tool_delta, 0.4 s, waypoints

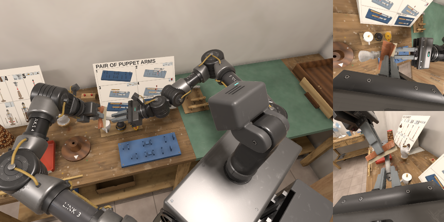R -187 819 573, -94 33 -7, -9 -5 99, 14. L -240 780 554, 41 84 35, 91 -39 -14, 2. Base. Camera 1047, 4 80 60, 100 -5 0

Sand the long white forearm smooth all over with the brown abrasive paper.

R500500500500500500486 L514503517502500500503 B500500500
